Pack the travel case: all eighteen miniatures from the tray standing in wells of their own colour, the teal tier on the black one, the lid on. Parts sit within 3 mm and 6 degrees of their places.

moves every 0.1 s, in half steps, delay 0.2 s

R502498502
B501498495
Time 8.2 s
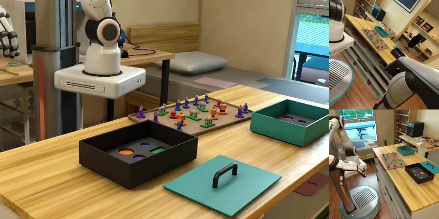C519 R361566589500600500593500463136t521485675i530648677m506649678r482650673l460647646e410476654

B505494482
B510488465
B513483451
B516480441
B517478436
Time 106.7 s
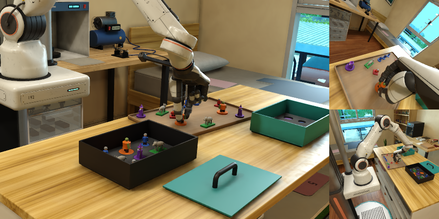C519 R519606563501600504536496593015t521549676i534585678m509586677r486557591l470556581e440477562

R487440457t501505499r500501496l500501497
R481448432r500501497l500501497
R478460408t501506498r500501497
R474472399i499496499m500498499r499501497l500501497
R472480399t501506499r499501497
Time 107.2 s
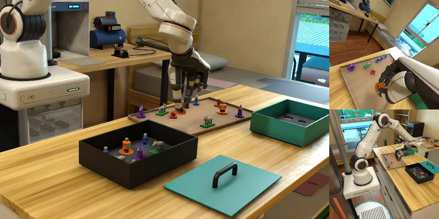C519 R517593554502600504536496593014t521549676i534584678m509585678r486557585l470558576e434473561

R472482399l500501498
R474484399r500502498
R474484397
R474484397
R474482397498500500500r500502499
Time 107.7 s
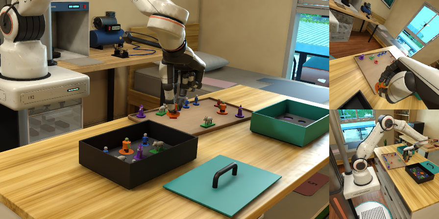C519 R510587526502600505536495593014t521549677i534584678m509585677r486559581l469559573e431477549

R474484397
R474486397
R474492401
R478502410
R480514424
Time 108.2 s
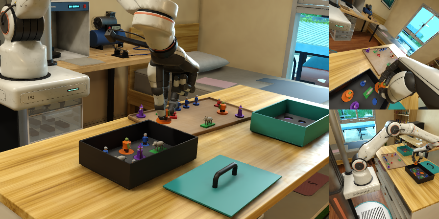C519 R503582497502600504536495593014t521549677i534584678m509585677r486561580l469559573e430487536

R488522449
R494526475
R499518494
hold
R498498502
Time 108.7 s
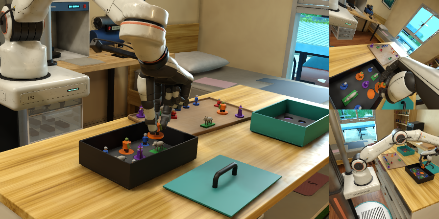C519 R498586480502600505536495593014t521549677i534584678m509585677r486561580l469559573e431499525

hold
hold
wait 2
R501498504
hold
hold
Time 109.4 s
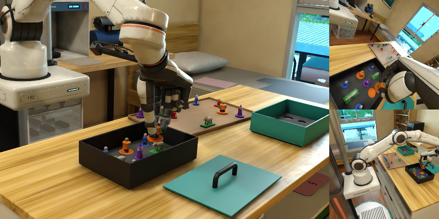C519 R498587479502600504536496593014t521549677i534584678m509585677r486561580l469559573e431499525

hold
R498512498
R497528496
R498546498
R498552500
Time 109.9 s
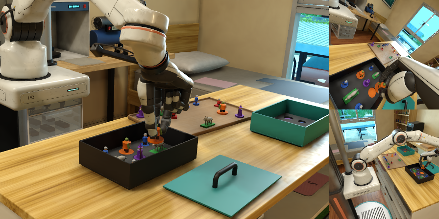C519 R499589479502600504535496593014t521549677i534584678m509585677r486561580l469559573e431500525

R498546500t502507498l500501499
R498536500
R498524500
R498516500
R498512502
